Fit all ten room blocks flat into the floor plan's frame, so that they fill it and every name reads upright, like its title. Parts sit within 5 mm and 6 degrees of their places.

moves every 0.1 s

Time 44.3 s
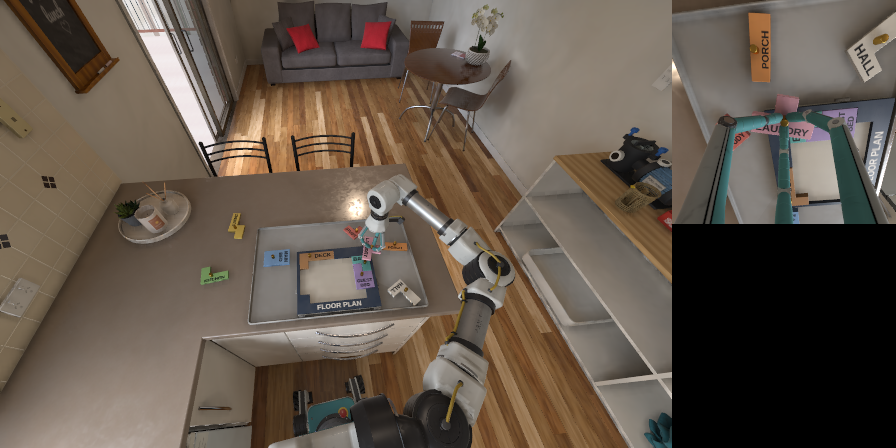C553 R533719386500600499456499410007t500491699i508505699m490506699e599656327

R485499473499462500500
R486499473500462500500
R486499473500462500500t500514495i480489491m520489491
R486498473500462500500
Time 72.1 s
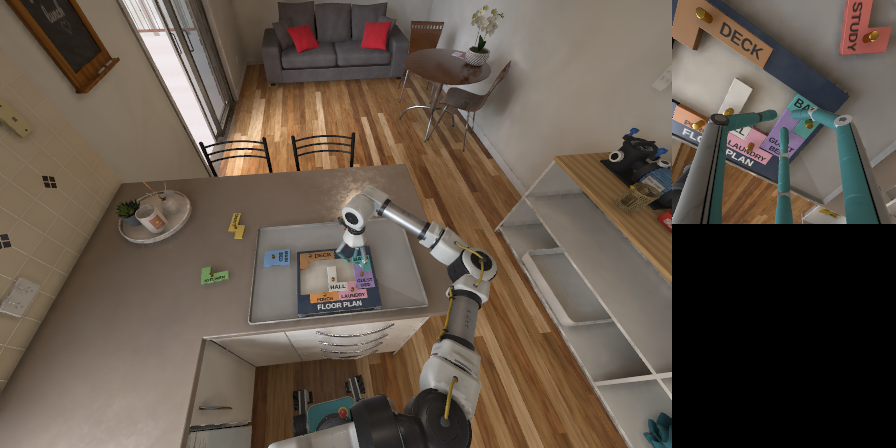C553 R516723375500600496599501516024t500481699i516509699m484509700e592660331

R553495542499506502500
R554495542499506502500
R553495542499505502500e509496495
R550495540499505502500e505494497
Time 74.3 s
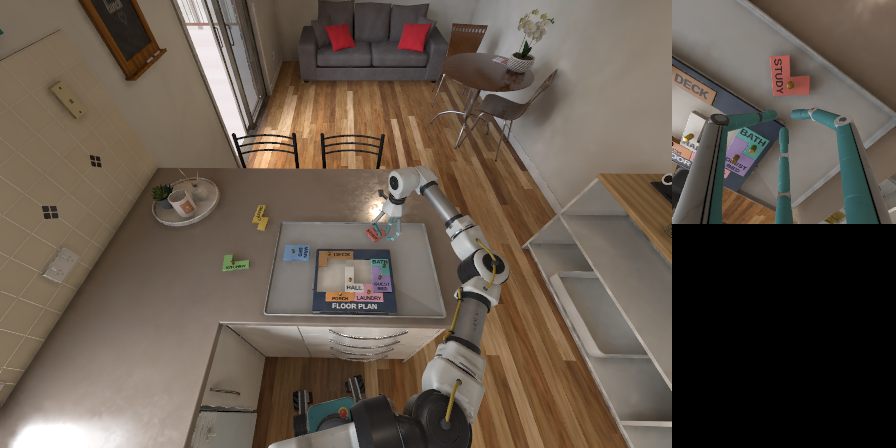C553 R547720401494600493600506505024t500481699i516509699m484509700e597657326

B499509572
B500510577
B499510580
B499511581
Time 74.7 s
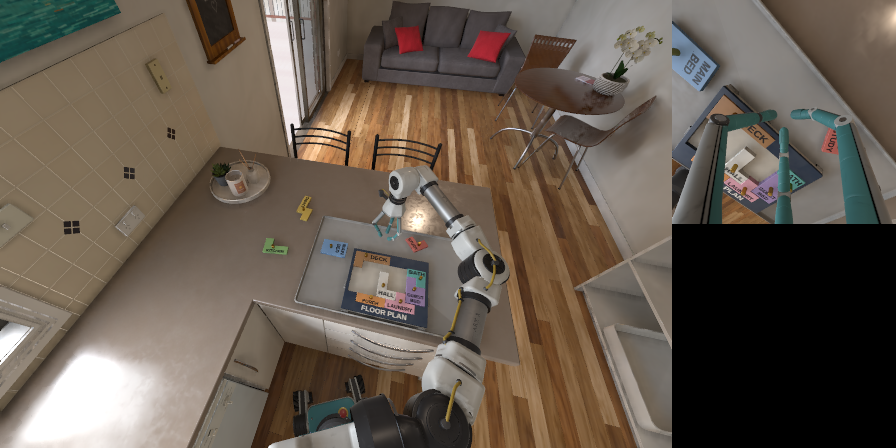C553 R548720401494600493600506505024t500481699i516509699m484509700e599657325

B499511580
B499510577
B499509572
B499508564
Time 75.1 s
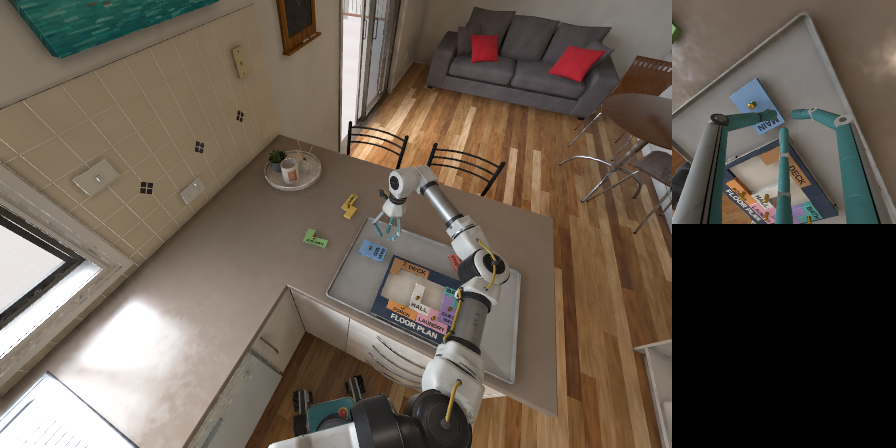C553 R549720401494600493600506505024t500481699i516509699m484509700e599657326

B500508554
B500506544
B500504532
B500502519
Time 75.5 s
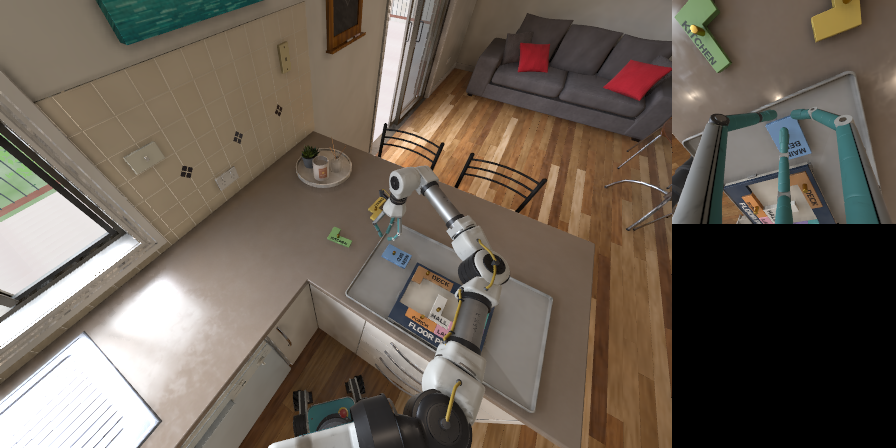C553 R549720401495600493600506505024t500481699i516509699m484509700e598657327

B500501510
B501501516
B503503532
B505504549
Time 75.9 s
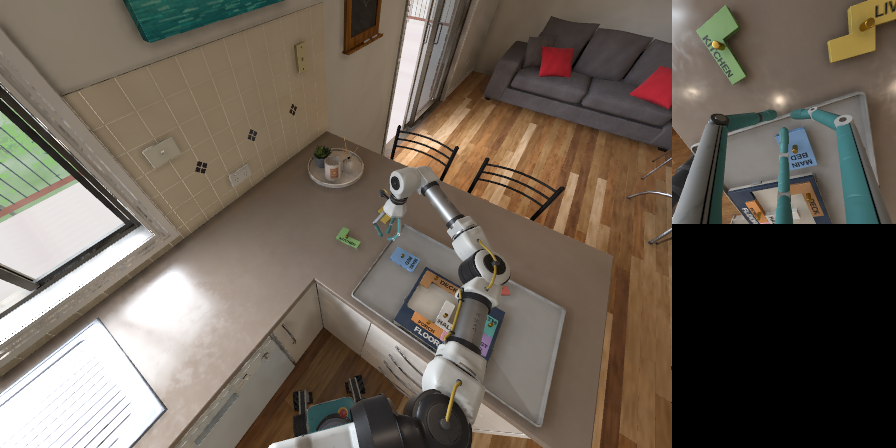C553 R548720402494600494600507505024t500481699i516509699m484509700e597657326

B505505559
B505505560
B504505552
B503503537
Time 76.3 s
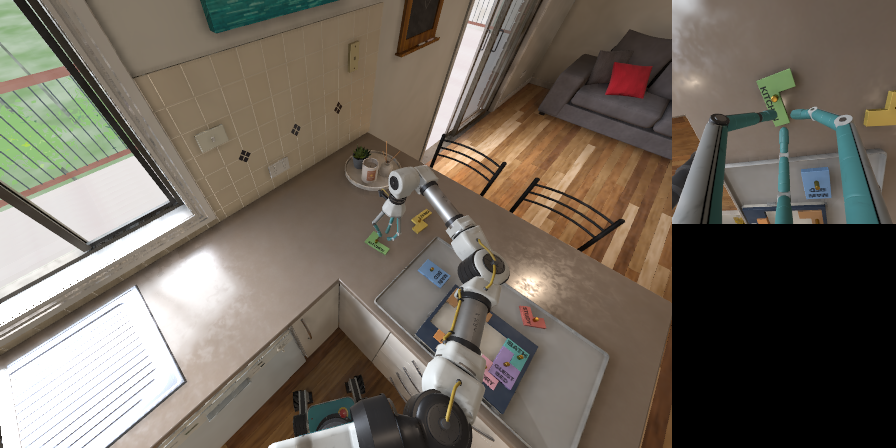C553 R548720401495600493600506505024t500481699i516509699m484509700e598657326

B502501518
hold
hold
hold
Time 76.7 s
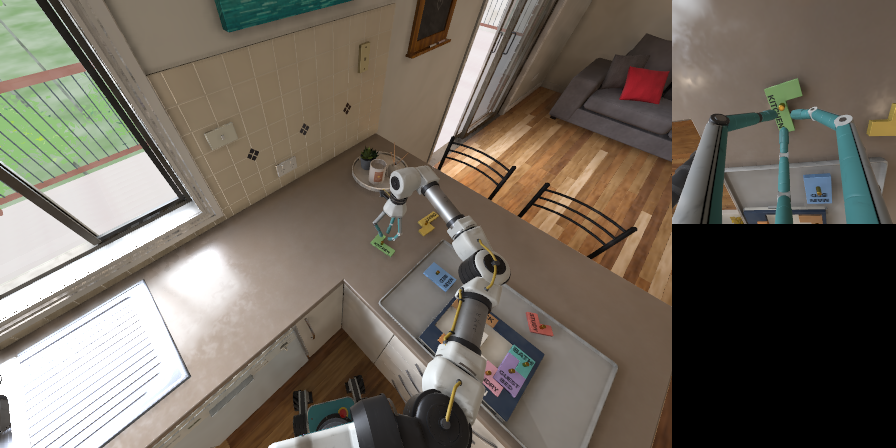C553 R549720402494600493600506505024t500481699i516509699m484509700e597657328

hold
hold
R497501498
R496504498
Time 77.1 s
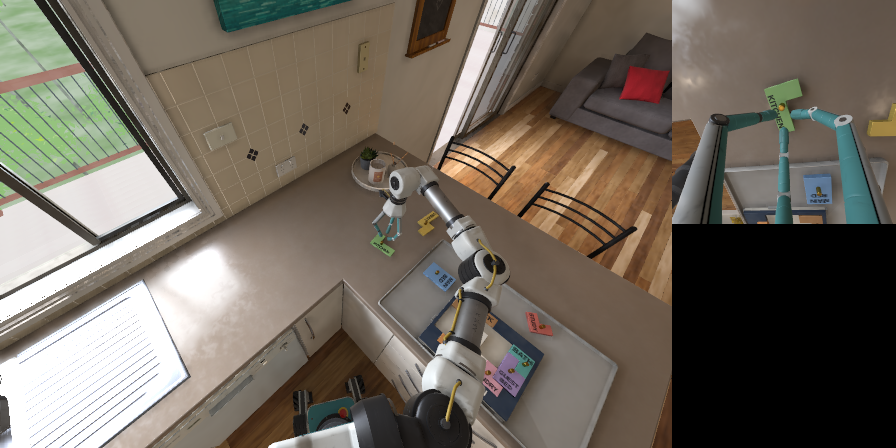C553 R549720401494600494600506505024t500481699i516509699m484509700e596657328

R495509498
R494513498500501500500
R495517498
R496520498
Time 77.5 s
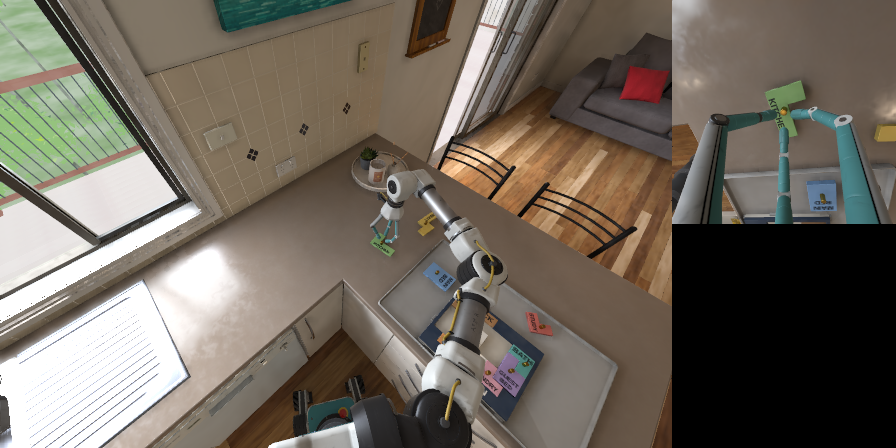C553 R547725401494600493600506504024t500481699i516509699m484509700e596659328

R498521498
R498520498
R499517498
R499512498
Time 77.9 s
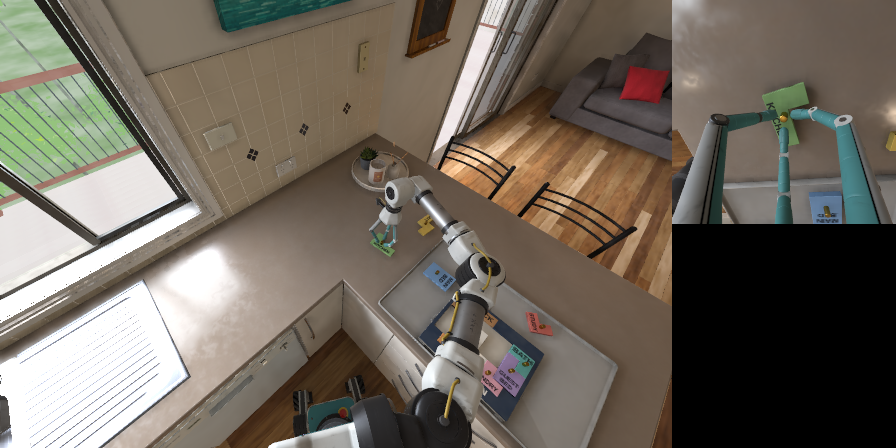C553 R547732401494600493600506504024t500481699i516509699m484509700e596662328

R500506499
hold
hold
R499499499
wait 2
